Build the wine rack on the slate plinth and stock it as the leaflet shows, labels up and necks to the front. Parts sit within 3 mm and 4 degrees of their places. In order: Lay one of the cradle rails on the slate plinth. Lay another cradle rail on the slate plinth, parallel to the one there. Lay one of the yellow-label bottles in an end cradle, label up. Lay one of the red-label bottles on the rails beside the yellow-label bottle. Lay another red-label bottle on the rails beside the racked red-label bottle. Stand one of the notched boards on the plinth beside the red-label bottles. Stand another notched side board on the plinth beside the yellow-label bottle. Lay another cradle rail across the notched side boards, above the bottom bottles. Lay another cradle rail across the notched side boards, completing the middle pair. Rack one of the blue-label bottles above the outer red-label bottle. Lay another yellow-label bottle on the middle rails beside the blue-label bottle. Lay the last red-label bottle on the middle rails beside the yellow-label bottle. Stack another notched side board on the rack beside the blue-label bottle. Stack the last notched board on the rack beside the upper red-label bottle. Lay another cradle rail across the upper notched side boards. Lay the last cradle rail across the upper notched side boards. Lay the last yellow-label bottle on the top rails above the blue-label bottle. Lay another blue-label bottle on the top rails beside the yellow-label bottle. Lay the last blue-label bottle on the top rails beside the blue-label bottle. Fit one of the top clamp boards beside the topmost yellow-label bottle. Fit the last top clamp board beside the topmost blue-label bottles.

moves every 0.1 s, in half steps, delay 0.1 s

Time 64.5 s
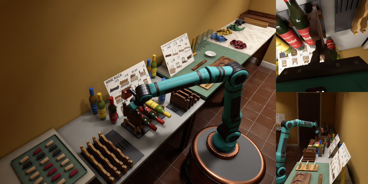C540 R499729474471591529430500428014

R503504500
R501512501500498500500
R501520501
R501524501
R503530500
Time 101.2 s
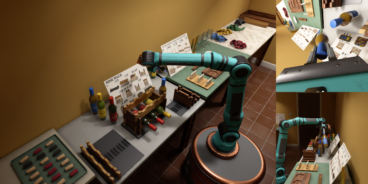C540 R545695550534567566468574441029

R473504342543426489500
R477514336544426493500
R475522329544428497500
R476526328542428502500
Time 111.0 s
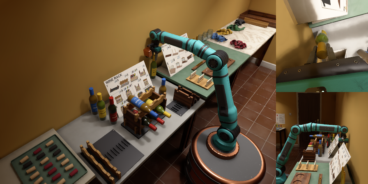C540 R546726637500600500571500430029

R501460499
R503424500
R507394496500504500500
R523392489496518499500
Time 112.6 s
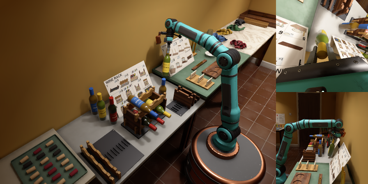C540 R575702623491593465481464409029

R562458482465582515500
R551448497464580523500
R543438510463578528500
R533426525464576536500
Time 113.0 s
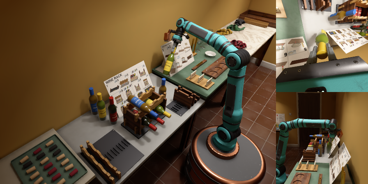C540 R584698620467585458450447432029

R528420537464572541500
R522416544468568544500
R520418547473564547500
R516428543480554540500
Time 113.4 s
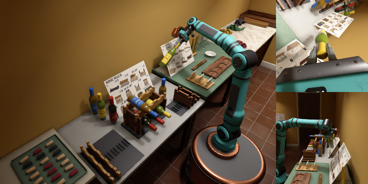C540 R588687624437568463442427465029

R513442533486540533500
R509462521492524520500
R503476510
hold
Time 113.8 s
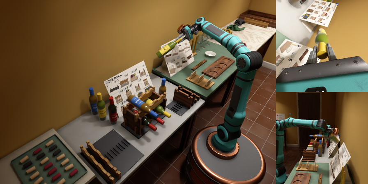C540 R590679630418553476450415485029

R500492500498502506500
R501494498498500508500
R501494498
R501494498498500508500
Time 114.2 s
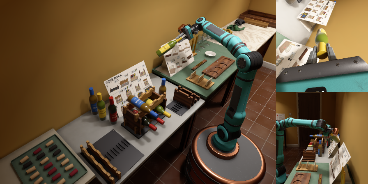C540 R591678631418552477450414486029

R499494498498500508500
hold
hold
hold
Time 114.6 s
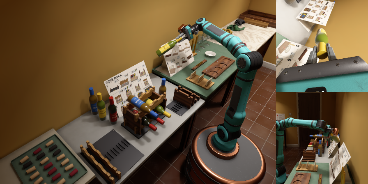C540 R590678631417550477452414487029

hold
R501492496498500506500
B500501500
B499505500
B498512500
R499494496 B497519500
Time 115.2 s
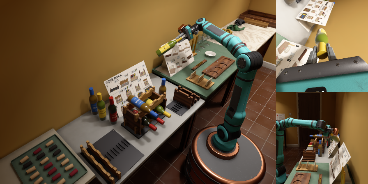C540 R590678631417550476452413487029

B496526500
B494532500
B493538500
B492543500
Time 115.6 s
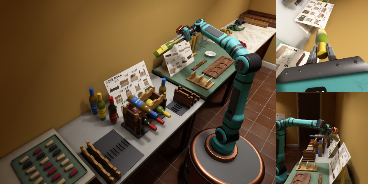C540 R584678624417550476452413487029

B492549500
B491555499
B490560499
B489564500
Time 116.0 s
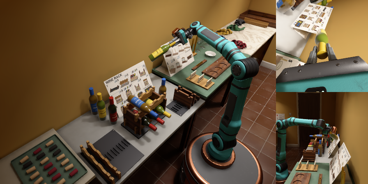C540 R571678606417550477452413487029

B488567500
B488571500
B488574500
B487576500
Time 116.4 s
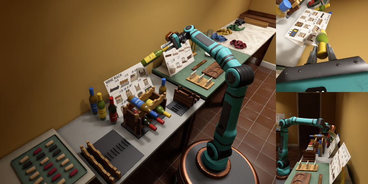C540 R556678588417550477452413487029

B486578500
B486579500
B487580500
B487580499
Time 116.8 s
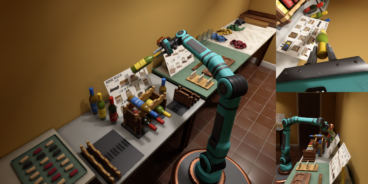C540 R534678561417550477452413487029

B486580499
B486578500
B487576500
B488574500
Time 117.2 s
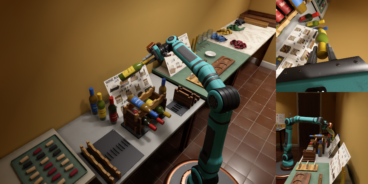C540 R517678539417550477452413487029

B488572500
B488569500
B489565500
B490560499
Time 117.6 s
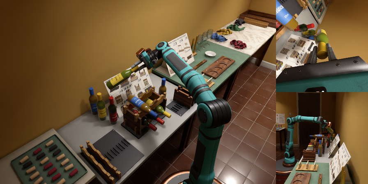C540 R498678516417550477452413487029

B490556500
B491551500
B492545500
B493539499
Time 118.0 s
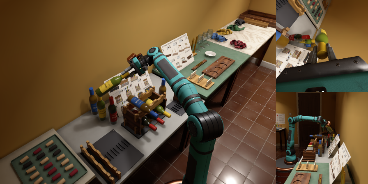C540 R484678498417550477452413487029

B494533500
B495527500
B497520500
B498514500
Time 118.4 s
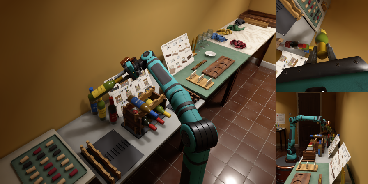C540 R475678488417550477452413487029

hold
hold
hold
hold
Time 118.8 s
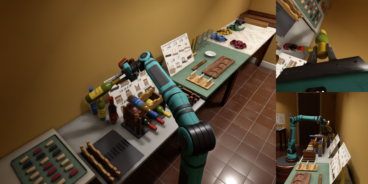C540 R473678485417550477452413487029

hold
R520498495497508510500
R542500491496518514500
R580504486496534522500
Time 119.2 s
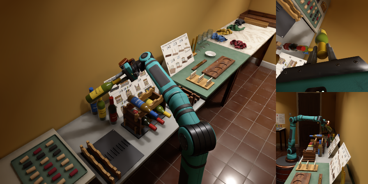C540 R475678485415548479453412489029

R612506479496548526500
R637514478496558532500
R652522478497564534500
R659532479500566536500
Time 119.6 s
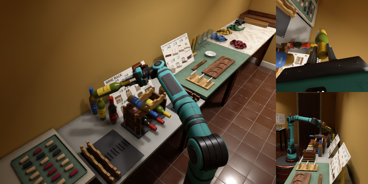C540 R489680483408538499462408500029

R661544478503566536500
R661554479507566535500
R659562479510564535500
R658572480513564532500
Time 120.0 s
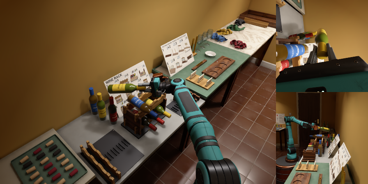C540 R513686481408522532480402508029

R652578481516560530500
R639588481515554526500
R620594484514548522500
R587588487511534517500
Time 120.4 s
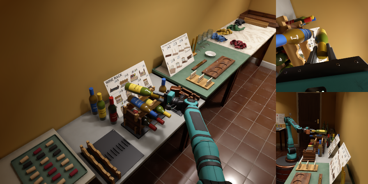C540 R537700478422505562497400505029

R556572491509522512500
R528546494
hold
hold
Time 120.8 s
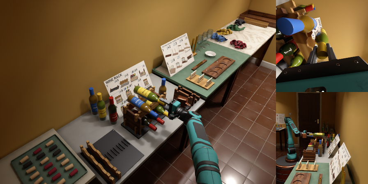C540 R544710477428502569500400503029

hold
hold
hold
R503504494501504506500
R505516492501508508500
